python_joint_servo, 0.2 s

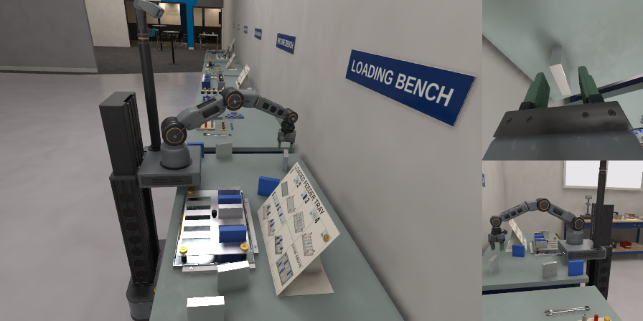R joints -11 56 58 0 66 -59, 650 116 152, 0 0 -100, -94 33 0, 50. Torso joints 589. Base. Camera 213 -1177 779, 13 87 -47, 99 -12 4
arm.servo_j([-0.194, 0.984, 1.015, 0.000, 1.145, -1.036])
arm.gripper.move(0.050)
torso.move(0.589)
base.move(0.000, 0.000, 0.000)

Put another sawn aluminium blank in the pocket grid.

arm.servo_j([-0.240, 1.133, 0.768, 0.003, 1.240, -1.065])
